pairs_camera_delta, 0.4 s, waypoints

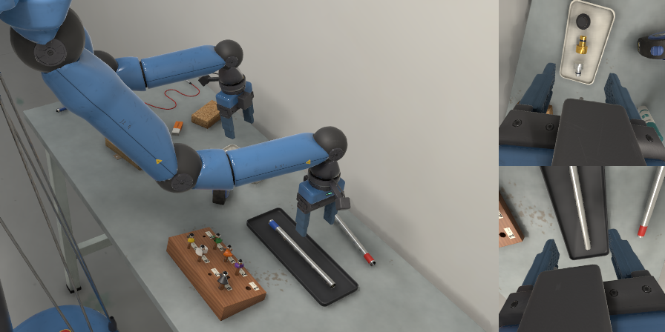R 151 130 1490, -6 79 62, 83 -30 47, 70. L -27 -109 1773, 11 75 65, -63 56 -54, 70. Base. Camera 1945, 6 -79 -61

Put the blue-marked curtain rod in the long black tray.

done
